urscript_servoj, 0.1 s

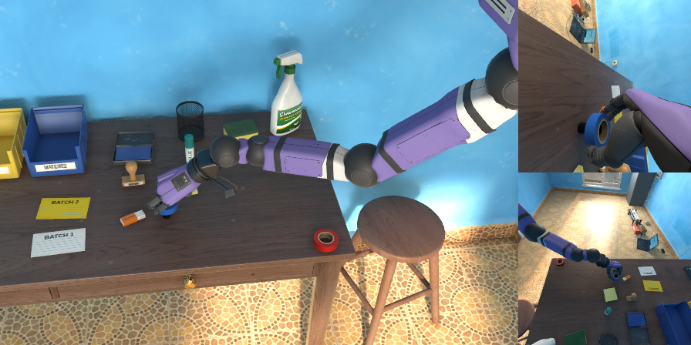R joints -62 34 57 -24 -42 -48, 256 660 814, 47 31 -83, -55 84 0, 55, tips 15 11 122, 24 81 123, 6 81 123, -8 29 64, -17 31 57. Torso joints 271. Base. Camera -820 614 1873, 73 -13 -67, -15 -99 3
servoj([-1.0846, 0.5876, 0.9948, -0.4247, -0.7325, -0.8455])
rq_move(104)
set_thumb([0.015, 0.011, 0.122])
set_index([0.024, 0.081, 0.123])
set_middle([0.006, 0.081, 0.123])
set_ring([-0.008, 0.029, 0.064])
set_little([-0.017, 0.031, 0.057])
set_torso([0.271])
set_base([0.000, 0.000, 0.0000])

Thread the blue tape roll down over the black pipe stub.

servoj([-1.0884, 0.5960, 0.9209, -0.3989, -0.6717, -0.8808])
rq_move(145)
set_thumb([0.015, 0.021, 0.121])
set_index([0.023, 0.074, 0.123])
set_middle([0.006, 0.075, 0.122])
set_ring([-0.008, 0.029, 0.062])
set_little([-0.016, 0.031, 0.058])
